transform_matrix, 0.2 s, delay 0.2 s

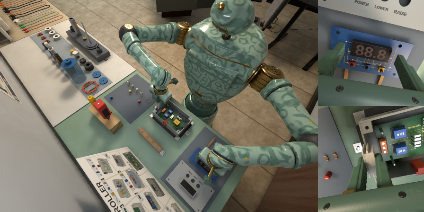R 436 -86 944, 0 0 -100, 1 100 0, 15. L 514 284 905, 0 1 -100, 0 -100 -1, 86. Base. Camera 739 198 1616, -36 -35 -86, -70 72 0
right matrix: -1.000 0.005 -0.002 0.436 0.005 1.000 0.002 -0.086 0.002 0.001 -1.000 0.944; gripper: 0.015
left matrix: 1.000 -0.001 0.002 0.514 -0.001 -1.000 0.005 0.284 0.002 -0.005 -1.000 0.905; gripper: 0.086
base: 0.000 0.000 0.000

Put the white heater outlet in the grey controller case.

right matrix: -1.000 -0.003 0.006 0.436 -0.003 1.000 0.000 -0.086 -0.006 0.000 -1.000 0.934; gripper: 0.000
